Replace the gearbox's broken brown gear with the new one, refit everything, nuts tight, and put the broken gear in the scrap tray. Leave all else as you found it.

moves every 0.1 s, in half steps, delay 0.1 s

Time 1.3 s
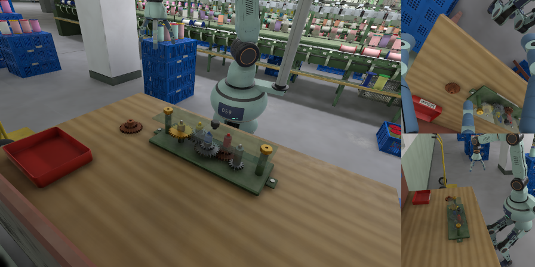C533 R449547493500600500591500458142t500418647i571541647m429541647e533465505

B557476469
B553478472
B548481474
B541484478
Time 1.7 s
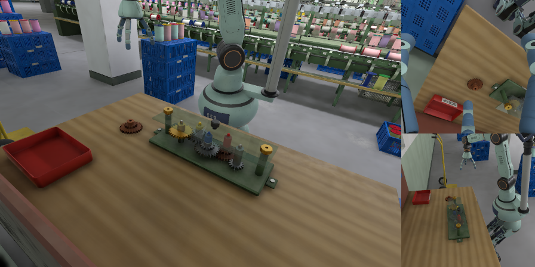C533 R428547485500600500586500450142t500418647i571541647m429541647e513465490

B534487482
B525490487
B515494492
B506498497
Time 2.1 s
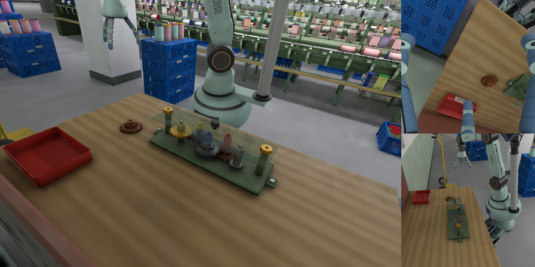C533 R417548481500600500584500446142t500418647i571541647m429541647e502465483

hold
hold
hold
hold
